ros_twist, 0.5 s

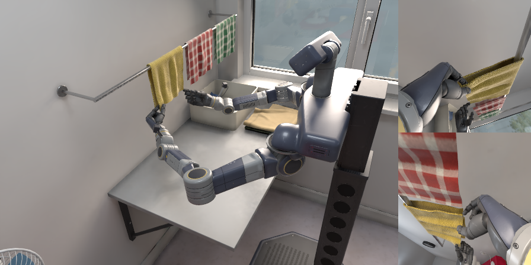R 662 -128 1111, 15 78 61, 99 -12 -8, 18, tips 15 23 124, 15 70 125, 6 43 74, -10 40 66, -22 39 59. L 658 102 1144, 13 -92 37, -99 -12 5, 0, tips 16 -38 126, 18 -53 126, 7 -45 63, -10 -43 56, -22 -42 51. Base. Camera -117 1044 1808, 44 -70 -56, -87 -49 -7

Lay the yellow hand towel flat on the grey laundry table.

right_twist: {linear: {x: 0.001, y: -0.013, z: 0.027}, angular: {x: 0.00, y: 0.00, z: 0.00}}
right_gripper: {position: 0.019}
right_thumb: {thumb_x: 0.000, thumb_y: 0.000, thumb_z: 0.000}
right_index: {index_x: 0.000, index_y: 0.000, index_z: 0.000}
right_middle: {middle_x: 0.000, middle_y: 0.000, middle_z: 0.000}
right_ring: {ring_x: 0.000, ring_y: 0.000, ring_z: 0.000}
right_little: {little_x: 0.000, little_y: 0.000, little_z: 0.000}
left_twist: {linear: {x: 0.000, y: 0.000, z: 0.000}, angular: {x: 0.00, y: 0.00, z: 0.00}}
left_gripper: {position: 0.000}
left_thumb: {thumb_x: 0.000, thumb_y: 0.000, thumb_z: 0.000}
left_index: {index_x: 0.000, index_y: 0.000, index_z: 0.000}
left_middle: {middle_x: 0.000, middle_y: 0.000, middle_z: 0.000}
left_ring: {ring_x: 0.000, ring_y: 0.000, ring_z: 0.000}
left_little: {little_x: 0.000, little_y: 0.000, little_z: 0.000}
cmd_vel: {linear: {x: 0.000, y: 0.000}, angular: {z: 0.000}}
